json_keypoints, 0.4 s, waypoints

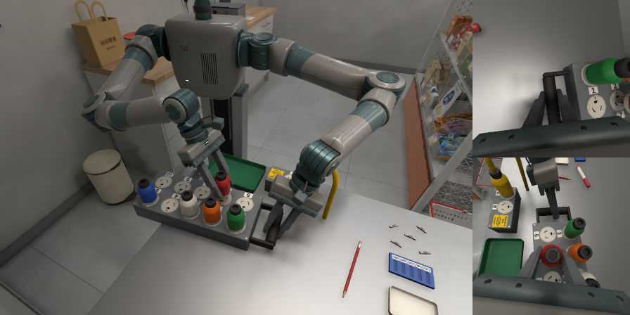R 566 251 114, 11 42 -90, 96 -27 0, 47. L 609 413 30, 23 -29 -93, -3 -96 29, 30. Camera 1000 440 646, -71 -24 -66, -31 95 -2
{"right": {"points": [552.5, 201.2, 222.4, 533.5, 260.1, 114.2, 598.2, 242.3, 114.0]}, "left": {"points": [581.3, 447.7, 141.8, 608.3, 389.1, 37.6, 610.0, 436.7, 23.2]}}

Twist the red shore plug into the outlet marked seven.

{"right": {"points": [552.3, 201.5, 209.7, 538.5, 259.3, 101.6, 593.5, 243.8, 101.4]}, "left": {"points": [581.3, 448.5, 141.0, 607.5, 403.6, 32.3, 608.4, 422.8, 26.5]}}
